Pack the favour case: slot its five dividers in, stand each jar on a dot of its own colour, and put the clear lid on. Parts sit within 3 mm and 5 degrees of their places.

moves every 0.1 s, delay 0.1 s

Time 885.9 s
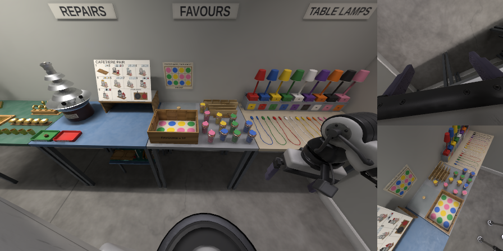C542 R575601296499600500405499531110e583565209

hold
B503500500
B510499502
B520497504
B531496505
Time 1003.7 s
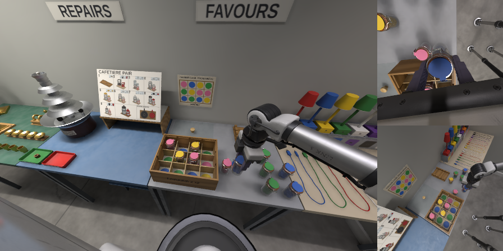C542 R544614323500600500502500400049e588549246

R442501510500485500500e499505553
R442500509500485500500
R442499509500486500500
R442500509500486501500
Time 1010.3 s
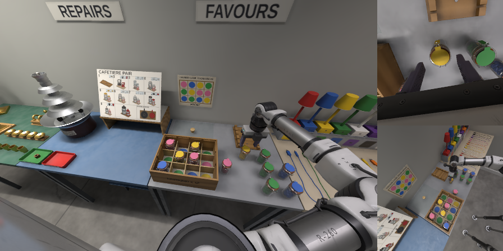C542 R576636361499600500600501498064e590573271

hold
R500507500
R500514499
R500522499
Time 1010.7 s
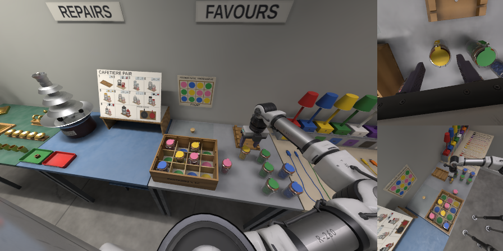C542 R576638361499600500600501498064e590574271

R500523500
R500521500
R500516500
R500509500
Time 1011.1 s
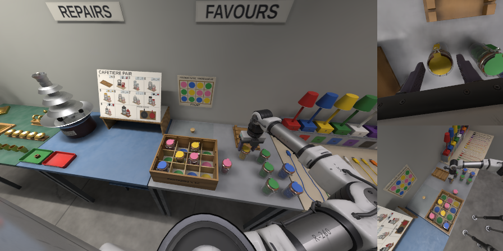C542 R576647361499600500600501498064e590578271

hold
R500500500
R500500500500500500475
hold
R500500500
hold
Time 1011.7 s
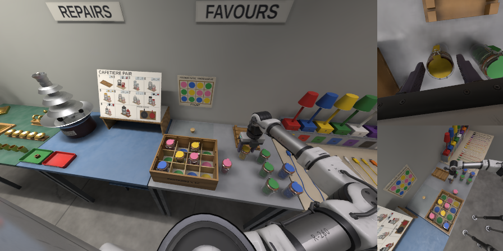C542 R576648361499600500600501498055e590578272

hold
hold
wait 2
R500490500
R500479500
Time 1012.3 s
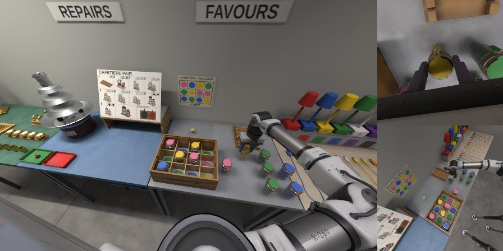C542 R576647361499600500600501498049e590578271

R500464500
R499456500
R498449499500501500500
R493448496500503500500
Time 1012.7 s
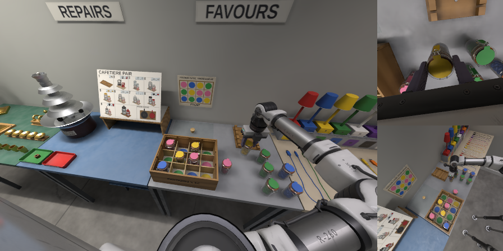C542 R576630361499600500600501497049e590569271

R483453490500509500500
R472463484500514500500
R466479480499518500500
R463491478499519500500
